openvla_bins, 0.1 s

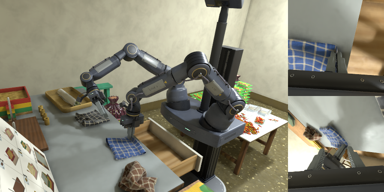R -205 93 1042, 48 82 -31, 9 31 95, 55. L -69 206 1029, -11 93 36, 79 -13 59, 3. Base. Camera 1390, 7 -92 -39

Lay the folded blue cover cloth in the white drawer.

128 128 128 128 128 128 128 128 127 127 129 127 130 5 128 128 128
